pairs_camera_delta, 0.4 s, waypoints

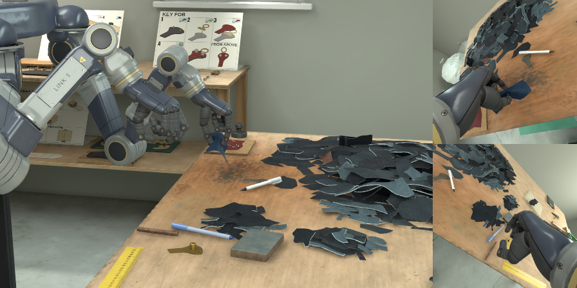R -111 1 1407, 0 97 26, 99 3 -11, 10, tips 18 29 106, 18 65 108, 6 43 74, -10 40 66, -22 39 59. L 0 -8 1818, -1 97 25, -100 -2 6, 5, tips 15 -34 124, 15 -65 126, 6 -43 72, -10 -41 64, -21 -39 58. Base. Camera 532, 0 -97 -25

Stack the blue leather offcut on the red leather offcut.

R: position x=+0 y=+0 z=+0 grip=+1 thumb thumb_x=+0 thumb_y=+0 thumb_z=+0 index index_x=+0 index_y=+0 index_z=+0 middle middle_x=+0 middle_y=+0 middle_z=+0 ring ring_x=+0 ring_y=+0 ring_z=+0 little little_x=+0 little_y=+0 little_z=+0 | L: position x=+17 y=-25 z=+99 rotation rx=+0.3 ry=+0.8 rz=+0.4 grip=-3 thumb thumb_x=+0 thumb_y=-2 thumb_z=-1 index index_x=+0 index_y=+3 index_z=-1 middle middle_x=+0 middle_y=+0 middle_z=+1 ring ring_x=+0 ring_y=+0 ring_z=+1 little little_x=+0 little_y=+0 little_z=+0 | base forward=+0 left=+0 turn_left=+0.0
